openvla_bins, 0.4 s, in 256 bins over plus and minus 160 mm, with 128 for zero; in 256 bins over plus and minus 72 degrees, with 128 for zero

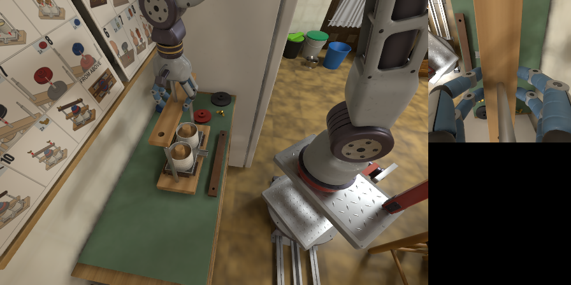R -112 -122 575, -7 60 79, -98 -17 5, 45, tips 19 -29 146, 18 31 146, -18 31 146, -18 -30 146. Base. Camera 688, 0 -61 -79

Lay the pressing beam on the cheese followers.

129 137 140 128 128 128 60 128 128 128 128 128 128 128 128 128 128 128 128 128 128 128
